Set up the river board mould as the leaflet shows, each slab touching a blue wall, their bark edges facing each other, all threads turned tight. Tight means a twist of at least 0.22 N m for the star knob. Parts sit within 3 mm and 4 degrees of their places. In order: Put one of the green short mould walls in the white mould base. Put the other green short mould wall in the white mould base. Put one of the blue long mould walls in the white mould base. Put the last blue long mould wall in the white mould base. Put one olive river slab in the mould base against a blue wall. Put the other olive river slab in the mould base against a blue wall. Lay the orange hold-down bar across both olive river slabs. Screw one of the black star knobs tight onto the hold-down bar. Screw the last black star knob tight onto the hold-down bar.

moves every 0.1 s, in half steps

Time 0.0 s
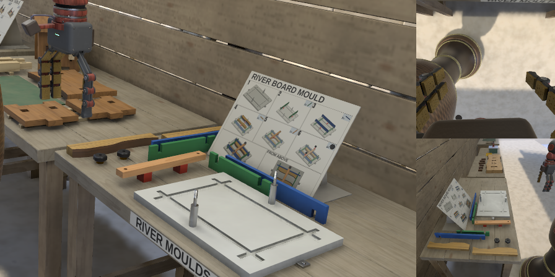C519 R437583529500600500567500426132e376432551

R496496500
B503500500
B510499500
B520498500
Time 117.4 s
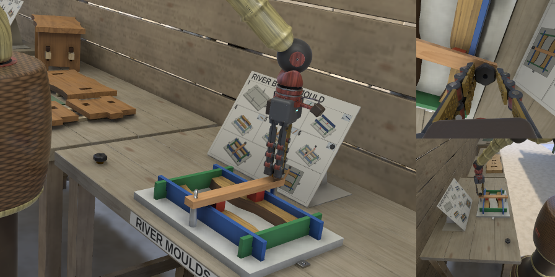C519 R557622579500600499551500586037e471492579

R496496500500546500500
R496496500500590498500
R496496500500608498500
R496496502502608498500
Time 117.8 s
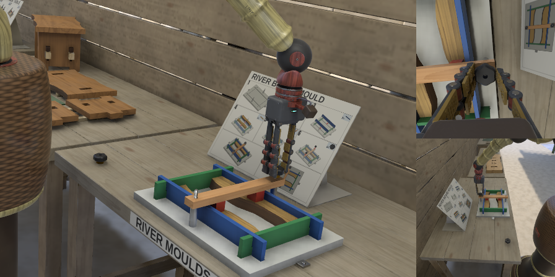C519 R557622579500600499587500549037e471492580

R496496502502610498500
R496496502502610498500
R496496502502610498500
R496496502502610498500
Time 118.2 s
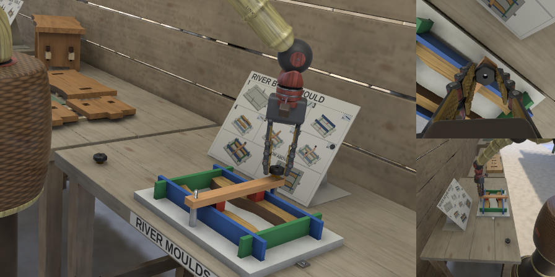C519 R557622579500600499596500472037e471492579

R498494502500610498500
R498494502500610498500
R498494502500610496500
R498494502500610496500
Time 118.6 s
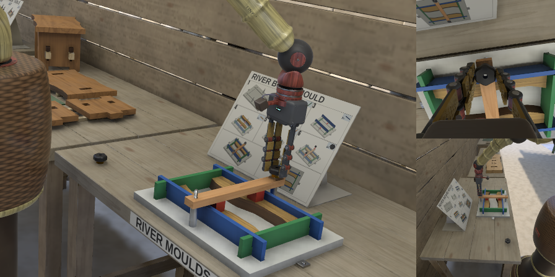C519 R557622579500600500546500411037e471492579

R498494502500612498500
R498494502500612498500
R498494502500610498500
R498494502500610498500
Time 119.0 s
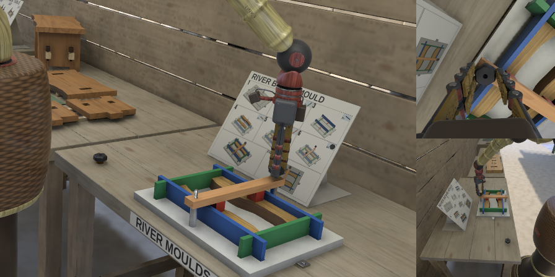C519 R557622579500600500467500406037e471492579

R500494502500610498500
R500494502500610498500
R500494502500610500500
R500494502500610500500
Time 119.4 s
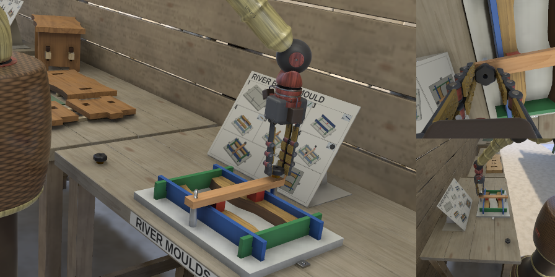C519 R557622579500600500409500459036e471492579

R500494500500610498500
R500494500500610498500
R498494500500610500500
R498494500500610498500
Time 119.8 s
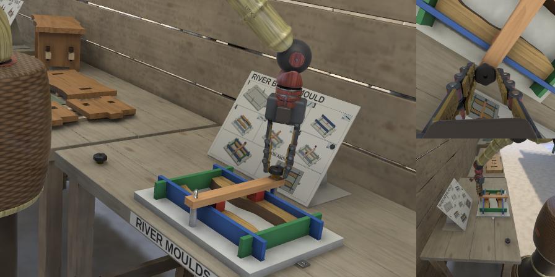C519 R557622579500600500404500528037e471492579

R498494500500610498500
R498494500500608500511
R498494500500592500500
R498494500500572498500
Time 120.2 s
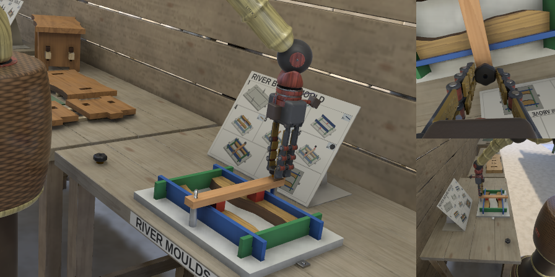C519 R557622579500600500458500591037e471492579

R498494500500540498500
R498494500500506500500
R496496500500456500500
R496498500500412500500
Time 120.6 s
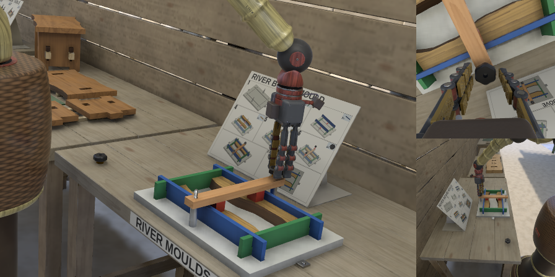C519 R557622579501600500470500595048e471492579

R496496500498390500500
R496494500498386500500
R496494500500386500500
R496496500500386500500
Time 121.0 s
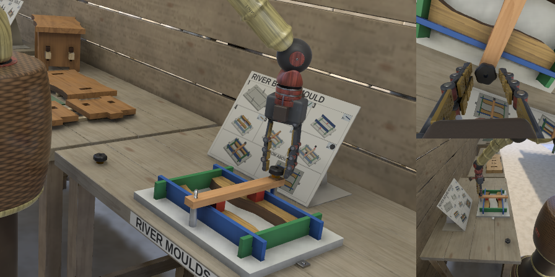C519 R557622580501600499407501536048e471491579

R496496498500386500500
R496496500500386502500
R496496500500386502500
R496498500500386500500
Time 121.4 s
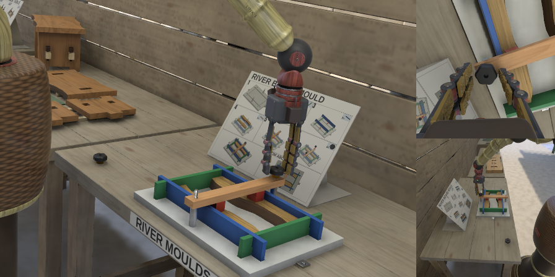C519 R557622579500600500411500454048e471491579

R496496500500386500500
R496494500500386500500
R498494500500386500500
R498496498500386500500
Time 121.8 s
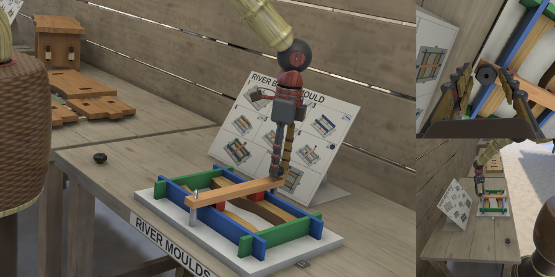C519 R557622580500600500474500403048e471491579

R496498498500386500500
R496496500500388500500
R496496500500388500500
R498496500500386500500
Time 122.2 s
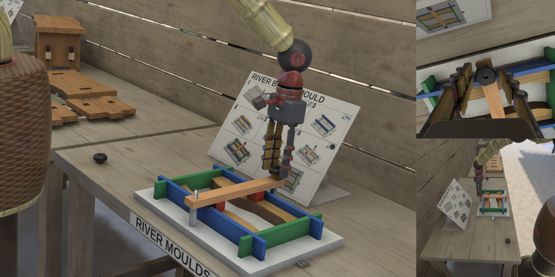C519 R557622579500600500554500416048e471491579

R496496500500386500500
R496496500500386500500
R496496500500386500500
R496496500500386500500
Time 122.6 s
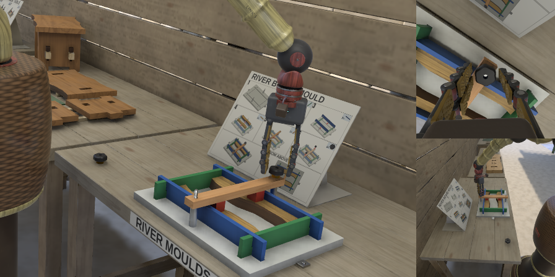C519 R557622579500600500599500484048e471492579

R498494500500386498500
R496496500500386498500
R496496500500386500500
R496496500498388500486
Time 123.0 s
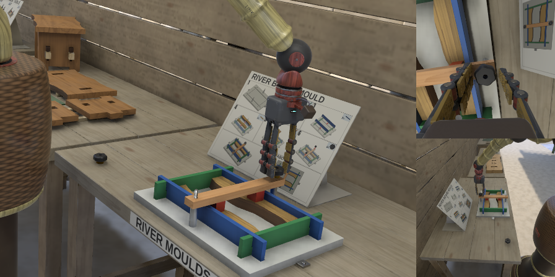C519 R557622579500600500578500563048e471491579

R498496500500394500500
R496496500500406500500
R496496500500442500500
R496494500500478500500
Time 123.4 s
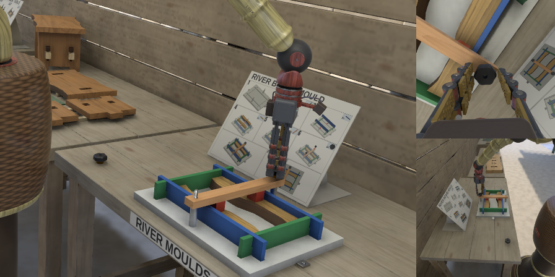C519 R557622579501600500527500596044e471491579

hold
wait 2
R498494500500500500496
hold
hold
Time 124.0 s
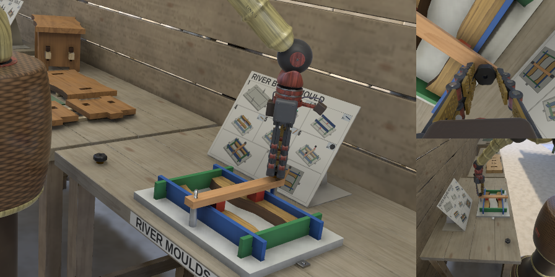C519 R557622579500600500523500597037e471491579

R498494500500546498500
R498494500500594498500
R498494500500612498500
R498494500500614500500
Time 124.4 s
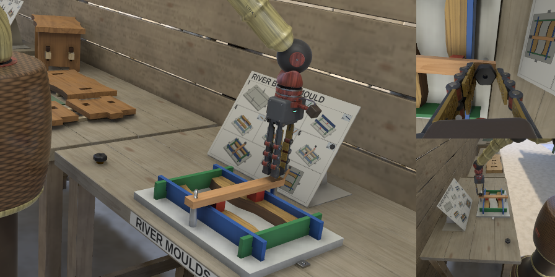C519 R557622579500600499576500565037e471491579

R498494500500614498500
R496494500500614498500
R496494500500614498500
R496494500502614498500
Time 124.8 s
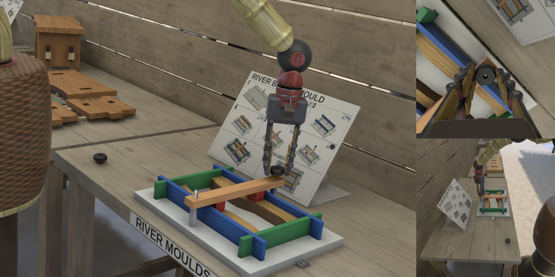C519 R557622579500600499599500486037e471491579

R496494500502614498500
R496494502500614498500
R496494502500614500500
R498494502500614498500
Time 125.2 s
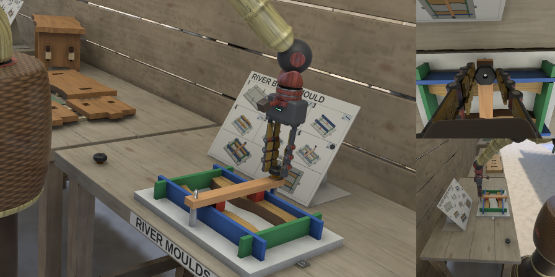C519 R557622579500600499556499417037e471491579

R498494502500614498500
R498494502502614498500
R498494502502614498500
R498494502500614498500
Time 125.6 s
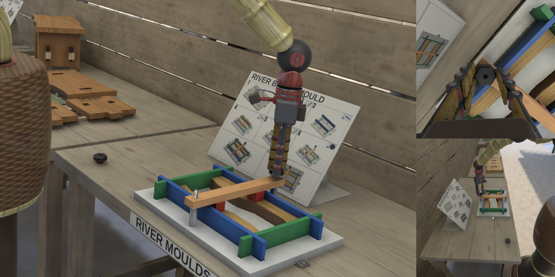C519 R557622579500600499486499401037e471491579

R498494502500614498500
R498494502502614498500
R498494502502614498500
R498494502500614498500
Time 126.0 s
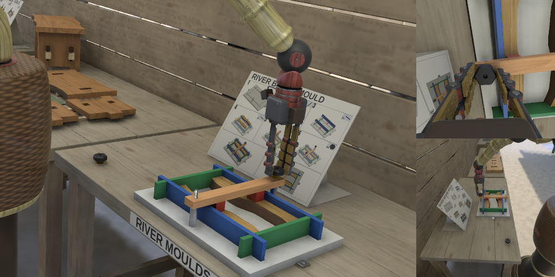C519 R557622579500600499412500453037e471491579

R498494502500614498500
R498494502502614498500
R498494502502614498500
R498494502500614498500
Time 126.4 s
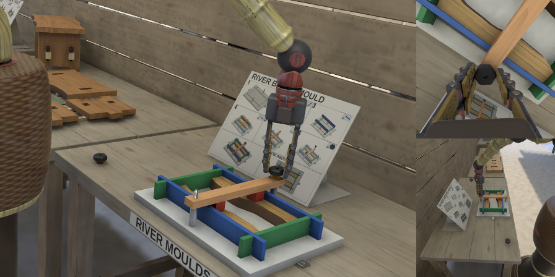C519 R557622579500600500403500524037e471491579

R498494502500614498500
R498494500500612498511
R498494500500608498500
R498494500500596498500
